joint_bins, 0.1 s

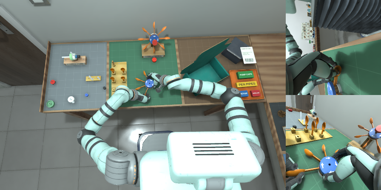R joints 68 29 -67 95 60 -62 85, 496 84 31, -15 36 -92, 92 39 0, 47, tips 12 10 105, 18 71 105, 3 69 105. L joints 27 46 -27 117 101 -78 -68, 422 120 19, 52 -27 -81, 53 84 6, 0, tips 14 -36 104, 21 -44 105, 3 -42 106. Torso joints 225. Base. Camera 161 147 967, 27 -1 -96, -5 -100 0

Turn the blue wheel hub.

128 128 128 128 127 128 129 102 128 128 128 128 127 128 128 128 128 129 127 128 127 127 128 128 0 128 128 128 128 128 128 128 128 128 128 128 128 128
